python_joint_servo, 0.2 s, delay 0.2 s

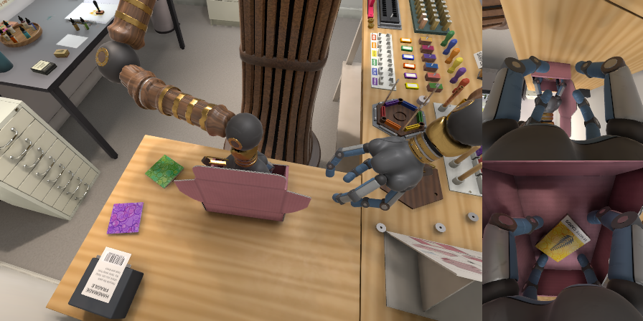R joints 31 51 -98 103 48 -91 -67, 553 7 23, 4 0 -100, -77 63 -3, 106, tips 0 -62 179, 74 0 179, 0 64 179, -64 0 179. L joints 89 58 -104 121 78 -69 -87, 540 263 146, 18 -54 -82, 50 77 -40, 75, tips 0 47 179, 48 0 178, 0 -48 179, -47 0 178. Torso joints 430. Base. Camera 863 107 728, -50 -18 -85, -26 96 -5
right.servo_j([0.547, 0.886, -1.716, 1.796, 0.838, -1.588, -1.168])
right.gripper.move(0.106)
right.move_thumb(0.000, -0.062, 0.179)
right.move_index(0.074, 0.000, 0.179)
right.move_middle(0.000, 0.064, 0.179)
right.move_ring(-0.064, 0.000, 0.179)
left.servo_j([1.562, 1.012, -1.812, 2.111, 1.361, -1.198, -1.513])
left.gripper.move(0.075)
left.move_thumb(0.000, 0.047, 0.179)
left.move_index(0.048, 0.000, 0.178)
left.move_middle(0.000, -0.048, 0.179)
left.move_ring(-0.047, 0.000, 0.178)
torso.move(0.430)
base.move(0.000, 0.000, 0.000)

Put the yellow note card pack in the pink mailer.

right.servo_j([0.552, 0.892, -1.709, 1.817, 0.841, -1.599, -1.162])
right.gripper.move(0.079)
right.move_thumb(0.000, -0.054, 0.177)
right.move_index(0.056, 0.000, 0.177)
right.move_middle(0.000, 0.051, 0.176)
right.move_ring(-0.051, 0.000, 0.176)
left.servo_j([1.562, 1.012, -1.812, 2.112, 1.360, -1.198, -1.513])
left.move_index(0.047, 0.000, 0.178)
left.move_middle(0.000, -0.047, 0.179)
